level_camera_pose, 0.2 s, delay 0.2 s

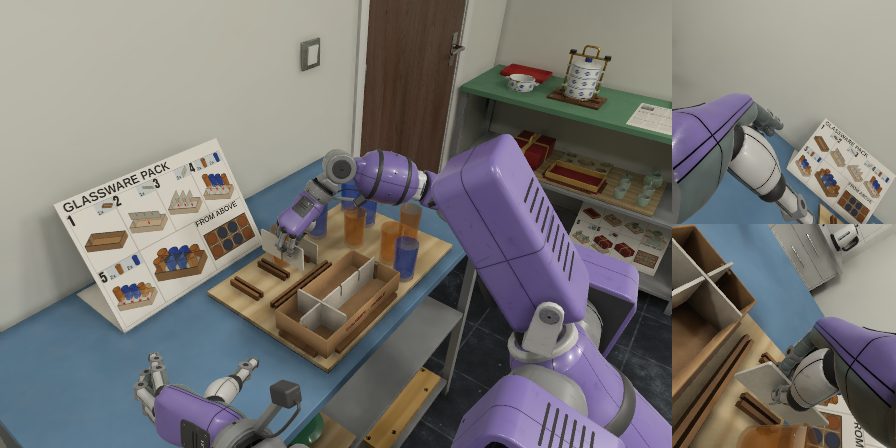R -85 700 926, -28 94 20, -61 -1 -79, 0, tips 15 38 124, 24 52 126, 6 53 125, -10 41 58. L -149 498 416, -7 33 94, 100 5 6, 96, tips 15 12 123, 21 -106 124, 4 -106 125, -13 -107 122. Base. Camera 815, 2 56 83, 100 -3 0
R479675481472594520439499421000t500500500i500500500m500500500r500500500 L463624354493533594600505506096t500500500i500500500m500500500r500500500 B500500500

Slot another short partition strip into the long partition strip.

R499668467471594518439496421001t501511497i499495498m500495498r500501498
